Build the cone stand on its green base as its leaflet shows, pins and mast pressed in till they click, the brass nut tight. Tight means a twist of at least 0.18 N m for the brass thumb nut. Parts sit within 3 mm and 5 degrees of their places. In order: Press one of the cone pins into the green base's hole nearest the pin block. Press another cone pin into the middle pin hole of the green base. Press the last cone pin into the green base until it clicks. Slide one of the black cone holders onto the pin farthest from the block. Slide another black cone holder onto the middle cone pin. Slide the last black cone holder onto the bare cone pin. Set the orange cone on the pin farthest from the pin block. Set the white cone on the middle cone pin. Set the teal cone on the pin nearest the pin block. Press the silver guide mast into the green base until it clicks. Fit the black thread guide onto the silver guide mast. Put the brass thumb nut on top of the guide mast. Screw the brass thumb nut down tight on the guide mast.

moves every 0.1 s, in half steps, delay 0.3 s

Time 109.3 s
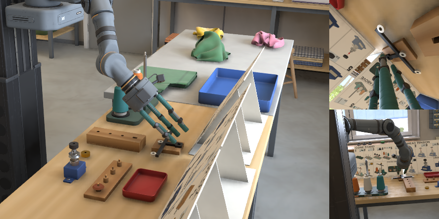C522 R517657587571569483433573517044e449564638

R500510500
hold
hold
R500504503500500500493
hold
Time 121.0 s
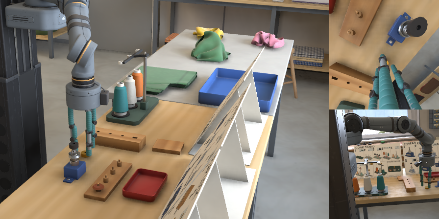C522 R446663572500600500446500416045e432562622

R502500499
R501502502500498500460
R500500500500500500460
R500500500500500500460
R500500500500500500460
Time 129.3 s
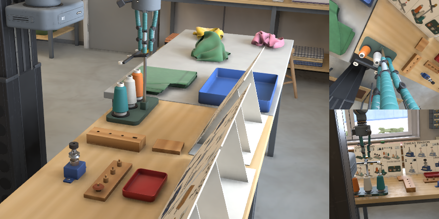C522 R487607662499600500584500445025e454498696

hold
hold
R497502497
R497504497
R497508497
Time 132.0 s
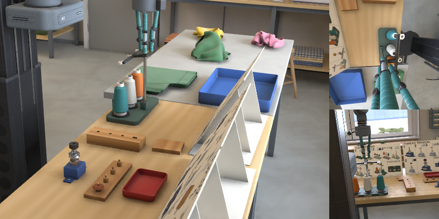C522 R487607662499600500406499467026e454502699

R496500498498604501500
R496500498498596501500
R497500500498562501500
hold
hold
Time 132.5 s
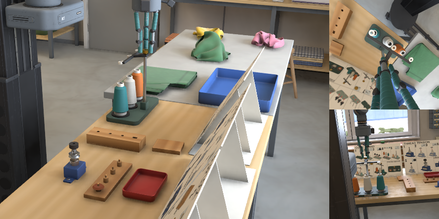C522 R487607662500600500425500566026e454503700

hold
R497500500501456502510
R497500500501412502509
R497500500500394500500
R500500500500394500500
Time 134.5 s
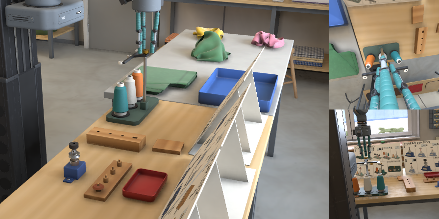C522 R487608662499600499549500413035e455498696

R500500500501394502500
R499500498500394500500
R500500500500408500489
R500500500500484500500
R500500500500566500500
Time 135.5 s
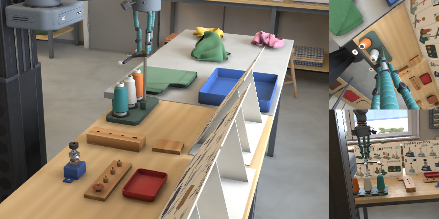C522 R487608662499600500597501476026e455497694

R497500497500612500500
R497500497500612500500
R497500497498612501500
R497500497498612501500
R497500497498614501500
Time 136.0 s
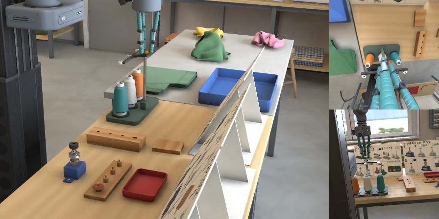C522 R487608662499600500518500402026e454499697

R497500497498612501500
R497500497498612501500
R496500498497614500500e498510510
R496500498498614501500
R496500498498612501500
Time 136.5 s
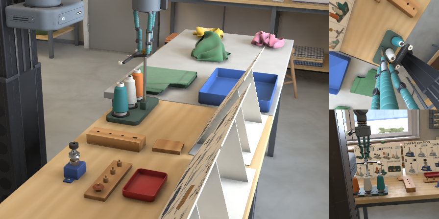C522 R487608662499600500432500427026e455500697

R496500498498612501500
R496500498498612501500
R496500498498612501500
R496500498498612501500
R497500500498606501500
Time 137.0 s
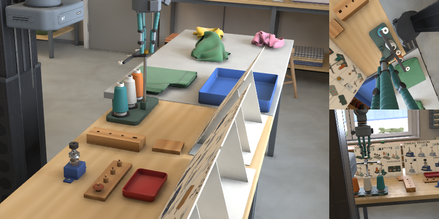C522 R487608662499600500406499533026e454503699

R497500500498566501500
Re499508506
hold
hold
R500500500500500500500
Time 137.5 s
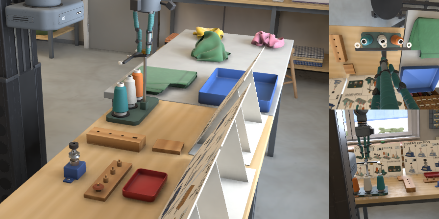C522 R487608662500600500459500591026e454504700

hold
hold
hold
R497500500498454501508
R497500500498408501500
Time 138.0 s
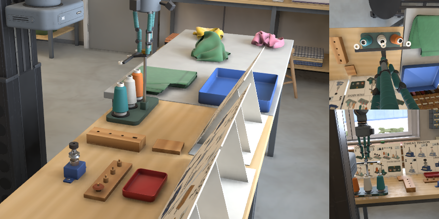C522 R487608662500600500460500592026e454504700

R497500500501390502500
R500500500503390500500
R500500500502390499500
R500500500500388500500
R500498500500390500500
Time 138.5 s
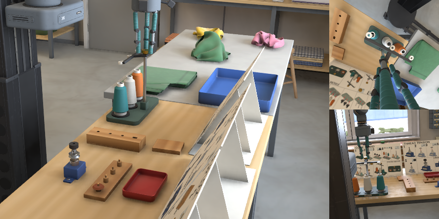C522 R487608662499600500413499550034e454503700

R500500500501390502500
R500502500501388502500
R500500500502388499500
R500500500502390499500e497498500
R499500498501394502500
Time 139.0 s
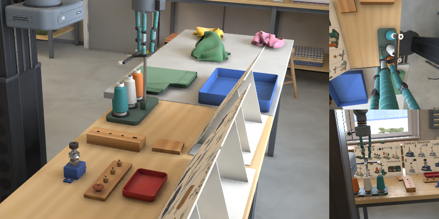C522 R487608662499600499418498443034e455501698

R500500503501420502500
R500500500500448500500
R500500500500462500500
R500500500500464500500
R500500500500464500500
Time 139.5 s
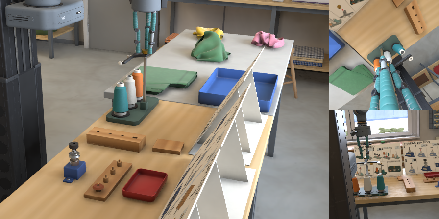C522 R487608662499600499486499401034e454500698

R500500500501460502500
R500500500503434500500
R500500500502406499500
R500500500500392500500
R500500500500390500500
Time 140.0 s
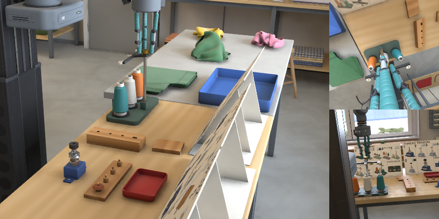C522 R487608662499600500528500404034e455499697

R502500499501390502500
R500500500501390502500
R500500500503390500500
R498500501502406499489
R499500498500482500500e498502504
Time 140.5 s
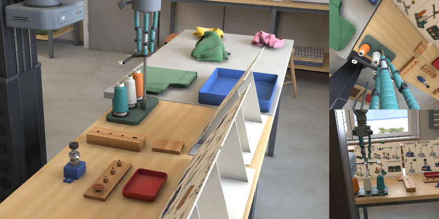C522 R487608662499600499596501473034e455497695

R500500500500564500500
R500500500500606500500
R499500498498614501500
R497500500498612501500
R497500500497612500500
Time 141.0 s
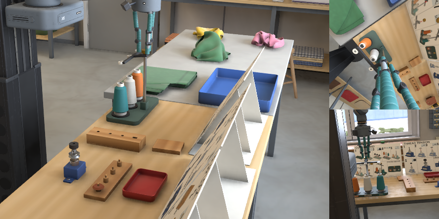C522 R487608662499600500595501469026e455497695

R497500500499614498500
R499500498500612500500
R499500498500612500500
R499500498498608501500e499510511
R499500498498582501500
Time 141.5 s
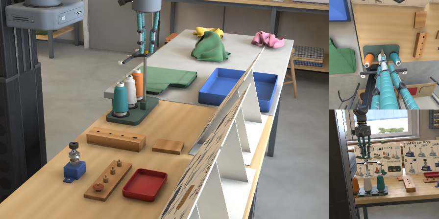C522 R487608662499600500531500405026e454498696

R499500498500554500500
R499500498500540500500
R499500498498538501500
R499500498498536501500
R499500498500540500500
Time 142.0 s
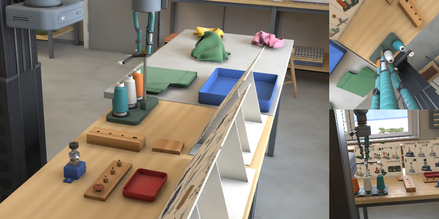C522 R487608662499600500454500411026e455500697

R499500498499566498500
R499500498497596500500
R499500498498610501500
R499500498498612501500
R497500497498612501500
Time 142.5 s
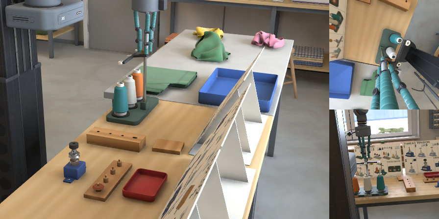C522 R487608662499600500414499450026e454501698

R497500497498612501500
R497500497498614501500e498512507
R497500497497612500500
R497500497497612500500
R497500497498606501500
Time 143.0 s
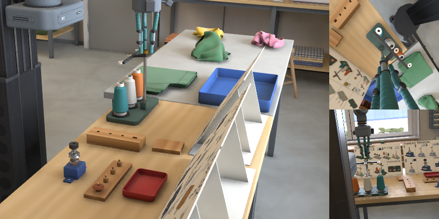C522 R487608662499600501413499549026e454503699

R497500497498566501500
R496500498498524501500
hold
hold
R499500498500500500500
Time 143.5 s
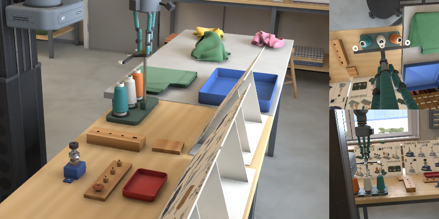C522 R487608662500600500466500594026e454504700

hold
hold
hold
R500500500500500500500
hold
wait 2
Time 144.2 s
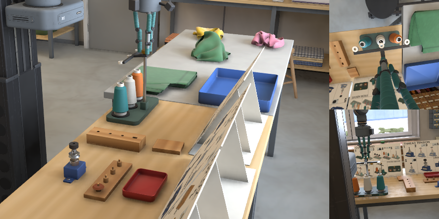C522 R487608662500600500468500595026e454504700

R499500498500490500508
R499500498498454501500
R496500498498416501500
R497500500500398500500
R500500500501394502500
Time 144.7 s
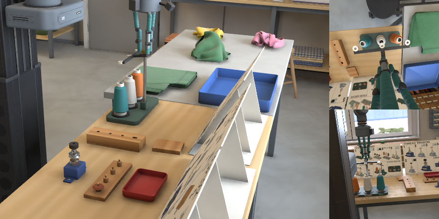C522 R487608662499600500455500589032e454504700

R500500500501394502500
R500500500502396499500
R500500500502396499500
R500500500500394500500
R500500500501394502500
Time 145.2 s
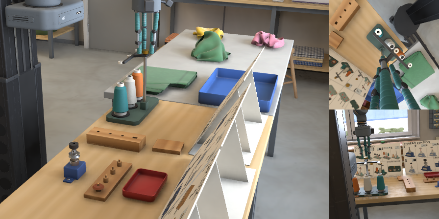C522 R487608662499600499401499514034e454502699

R500500500501396502500
R500500500503396500500
R500500500502394499500e499500498
R500500500500396500500
R500500503500394500500
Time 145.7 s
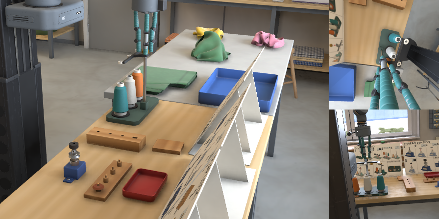C522 R487608662499600500433499426034e455500697

R500500500501394502500
R500500497501396502500
R500500500501394502500
R500500500502396499500
R500500500502394499500
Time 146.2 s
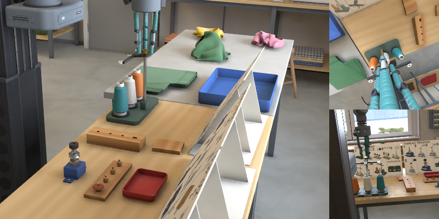C522 R487608662499600499524500403034e455499696

R500500500500394500500
R500500500501396502500
R500500500501396502500
R500500500500394500500
R500500500502410499489
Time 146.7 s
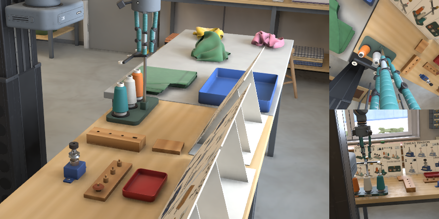C522 R487608662499600499594501466034e455497694

R500500500502484499500e500504503
R500500500500566500500
R500500503498606501500
R500498497498614501500
R500498497500614500500
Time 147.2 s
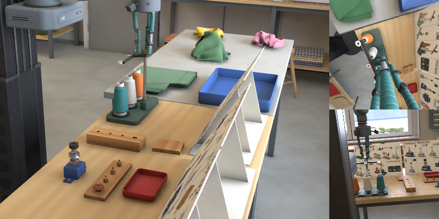C522 R487608662499600500600501509028e454496693

R500498497497612500500
R500498497497614500507
R499498496497608500500
R499498496500580500500
R497498497500554500500
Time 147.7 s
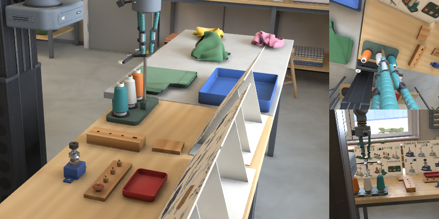C522 R487608662499600500549500413026e455498696

R497498497499540498506
R497498497497538500500
R497498497498536501500
R497498497498542501500
R497500497498568501500
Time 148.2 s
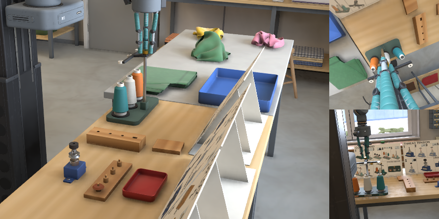C522 R487608662500600500500500400026e455499696

R497500497498590501500e499510508
R497500497498578501500
R496500498498554501500
R496498498498540501500
R496498498500536500500
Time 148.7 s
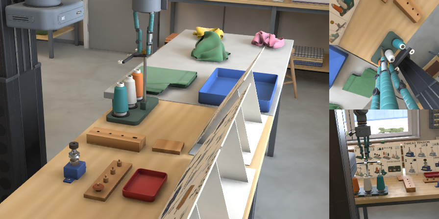C522 R487608662499600500444500417026e455500697

R496498498498538501500
R496498498498542501500
R496498498498568501500
R496500498498596501500
R496500498498610501500
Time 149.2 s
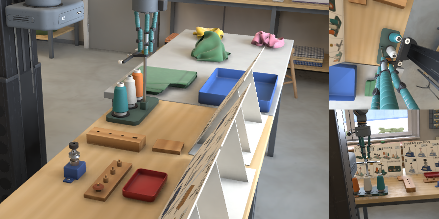C522 R487608662499600500417499444026e455501698

R496498498498612501500
R496500498498612501500
R496500498498612501500
R496500498498612501500e496510508
R497500500498604501500
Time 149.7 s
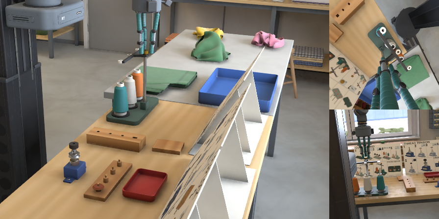C522 R487608662499600500409499541026e454502699

R497500500498566501500
R497500500498524501500
hold
hold
R497500500498454501510
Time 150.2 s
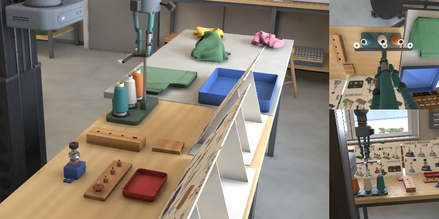C522 R487608662500600500458500591026e454504700

R497500500498408501509
R497500500501390502500
R500500500501390502500
R500500500500388500500
R501500502500390500500
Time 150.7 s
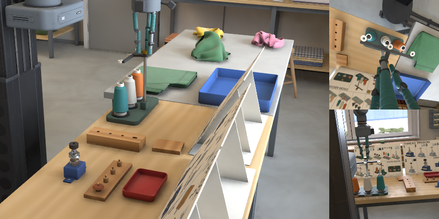C522 R487608662499600500418499557035e454503699

R500498500503388500500
R500500500503390500500e500502497
R500500500502390499500
R500500503500390500500
R498500501500388500500
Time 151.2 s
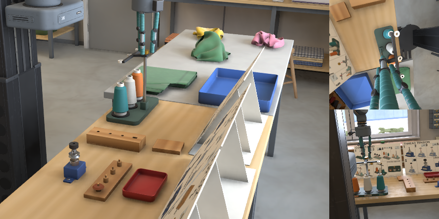C522 R487608662499600500405499468035e455501698

R500500497501390502500
R500500497501390502500
R500500500501390502500
R501500502502390499500
R500500500502390499500
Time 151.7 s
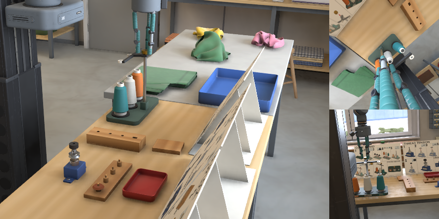C522 R487608662499600499478499402035e455500698

R500500500501390502500
R500500500501390502500
R500500500502390499500
R500500500502390499500
R498500501500390500500
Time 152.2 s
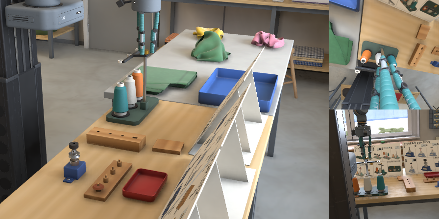C522 R487608662499600499579501438035e455498695

R500500500500406500489
R500500500501480502500e501504502
R500500500500564500500
R500500500500606500500
R497500500500614500500
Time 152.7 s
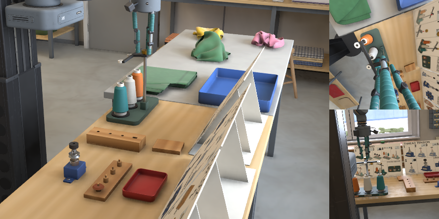C522 R487608662499600500600501509029e455497694

R497500500498614501500
R497500500498612501497
R499500498498612501497
R499500498500614500497
R499500498499612498500
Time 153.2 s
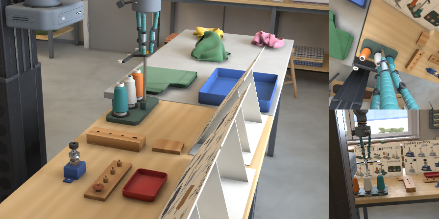C522 R487608662499600500568500427026e455498695

R499500498497612500500
R499500498498612501500e499512511
R499500498500612500500
R499500498499614498500
R499500498498614501500
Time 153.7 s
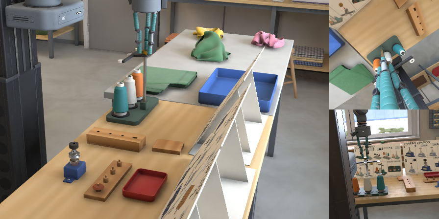C522 R487608662499600500462499408026e455500697

R497500497498612501500
R497500497498612501500
R497500497497612500500
R497500497497612500500
R497500497498612501500
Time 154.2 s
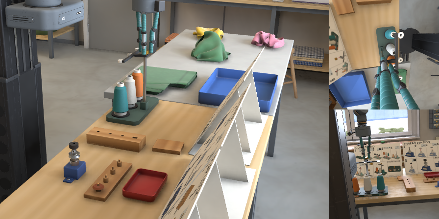C522 R487608662499600500401499487026e454502698

R497500497498614501500
R497500497498612501500
R497500497498604501500e496510508
R496500498498566501500
R496500498498524501500
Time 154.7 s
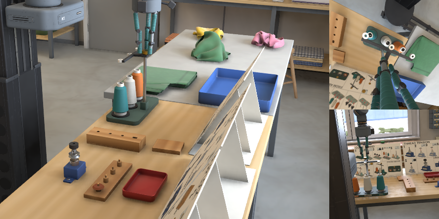C522 R487608662499600500439499579026e454503699

hold
hold
R499500498500500500500
hold
hold
hold
